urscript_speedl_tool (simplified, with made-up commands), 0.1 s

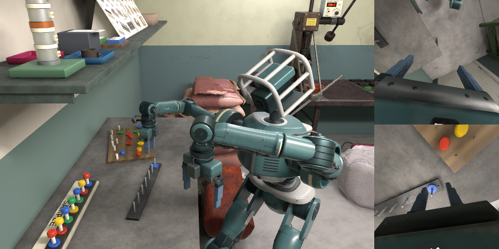R -183 660 1233, 0 100 1, 33 -1 95, 45. L 40 520 691, 0 100 0, 70 0 -72, 110. Base. Camera 752, 0 40 92, 100 0 0

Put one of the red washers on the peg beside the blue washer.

right: speedl(in_tool([0.187, 0.121, 0.019, 0.01, 0.00, 0.19]), a=5)
right: rq_move(152)
left: speedl(in_tool([0.000, 0.000, 0.000, 0.00, 0.00, 0.00]), a=5)
left: rq_move(0)
set_base([0.000, 0.000, 0.00])
